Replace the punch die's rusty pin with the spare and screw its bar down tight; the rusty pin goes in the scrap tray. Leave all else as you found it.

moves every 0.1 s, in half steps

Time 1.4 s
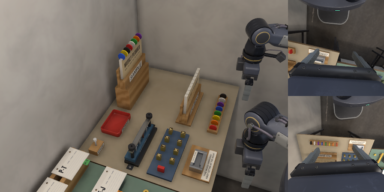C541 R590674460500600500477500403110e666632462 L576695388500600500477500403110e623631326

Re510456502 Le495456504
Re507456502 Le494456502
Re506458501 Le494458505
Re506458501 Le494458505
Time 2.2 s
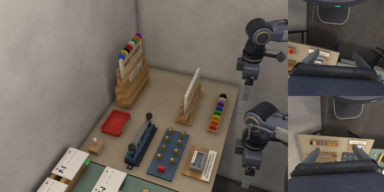C541 R590674460500600500478500403110e668614463 L576696388500600500477500403110e621613328

Re500464500 Le491466508
Re498470501 Le492472506
R502496499e498476501 Le494476505
Re498480501 Le494480505
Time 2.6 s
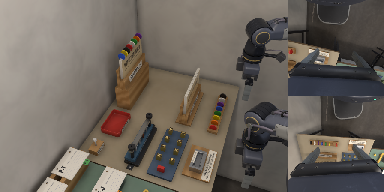C541 R590674460500600500477500403110e668607463 L576695388500600500477500403110e619607329

hold
Re499490498 L502496499e497490503
hold
hold
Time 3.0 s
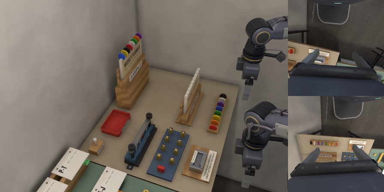C541 R590674460500600500477500403110e668605463 L576695388500600500477500403110e618604330

hold
hold
hold
B504498499
B513493496
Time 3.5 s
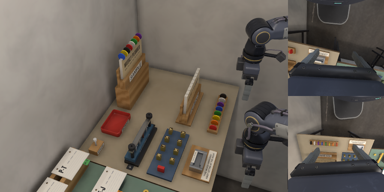C541 R590674460500600500477500403110e667605463 L576695388500600500477500403110e618604330

B525486493
B536480490
B545475488
B552471486
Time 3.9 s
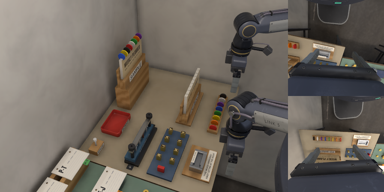C541 R582673470500600500475500403110e658605474 L567695398500600500475500403110e605604342

L501500502 B556468484
B556468484
B554470485
B550472486
